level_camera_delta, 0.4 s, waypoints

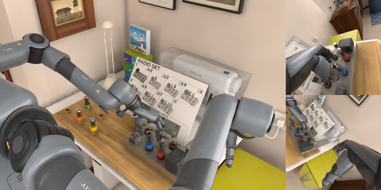R 241 543 532, 0 100 0, 29 0 96, 96, tips 17 -13 122, 29 106 123, 6 107 125, -18 107 121. L 19 717 783, 1 100 0, -100 1 3, 47, tips 17 -15 124, 26 -78 125, 6 -79 124, -13 -40 66. Camera 874, -1 56 83, 100 1 0

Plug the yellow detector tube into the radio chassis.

R500500500 L460449524500463501499t500501500i500499500r500500500
